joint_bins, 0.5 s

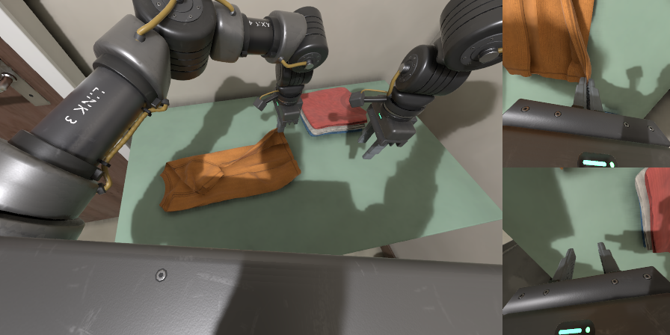R joints 123 40 -121 127 -69 15 -98, 435 -281 132, 0 0 -100, 100 0 0, 43. L joints 102 -16 -113 61 -72 20 93, 557 -70 62, 5 1 -100, 97 25 5, 3. Torso joints 630. Base. Camera 118 3 530, 51 3 -86, 5 -100 0

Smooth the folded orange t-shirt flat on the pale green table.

128 128 128 128 128 128 128 99 130 125 136 166 125 88 168 3 128 128 128 128
